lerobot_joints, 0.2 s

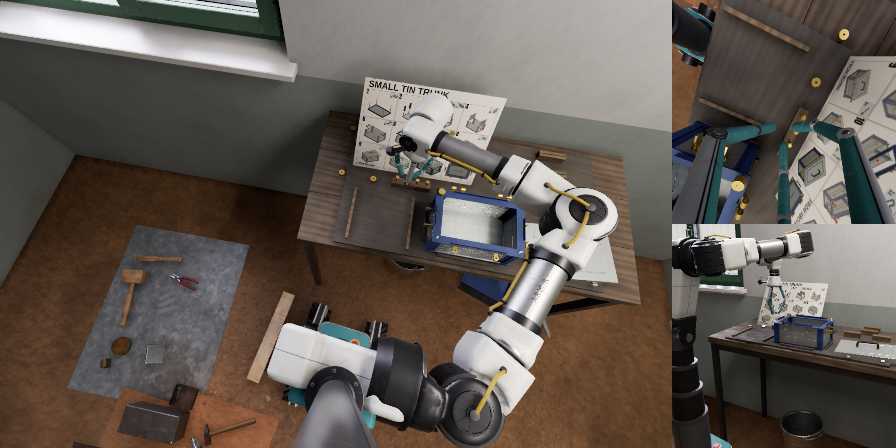R joints 100 26 -104 97 97 -79 70, 600 -52 130, 0 0 -100, 100 -1 0, 28, tips 0 -21 200, 18 10 199, -17 10 199. Torso joints 401. Base. Camera 44 10 1050, 34 11 -93, 29 -96 0
{"j1.pos": 99.6, "j2.pos": 25.7, "j3.pos": -103.9, "j4.pos": 96.8, "j5.pos": 96.6, "j6.pos": -79.4, "j7.pos": 69.8, "grip.pos": 16, "thumb_x.pos": 0.0, "thumb_y.pos": -20.6, "thumb_z.pos": 199.7, "index_x.pos": 17.8, "index_y.pos": 10.2, "index_z.pos": 199.3, "middle_x.pos": -17.5, "middle_y.pos": 9.8, "middle_z.pos": 199.4, "t1.pos": 400.8, "forward.pos": 0.0, "left.pos": 0.0, "turn_left.pos": 0.0}

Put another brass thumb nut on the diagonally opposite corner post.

{"j1.pos": 97.7, "j2.pos": 21.7, "j3.pos": -103.8, "j4.pos": 93.5, "j5.pos": 95.6, "j6.pos": -78.7, "j7.pos": 50.4, "grip.pos": 16, "thumb_x.pos": 0.0, "thumb_y.pos": -20.5, "thumb_z.pos": 199.7, "index_x.pos": 17.7, "index_y.pos": 10.2, "index_z.pos": 199.3, "middle_x.pos": -17.7, "middle_y.pos": 10.0, "middle_z.pos": 199.5, "t1.pos": 402.0, "forward.pos": -0.1, "left.pos": -0.1, "turn_left.pos": 0.0}
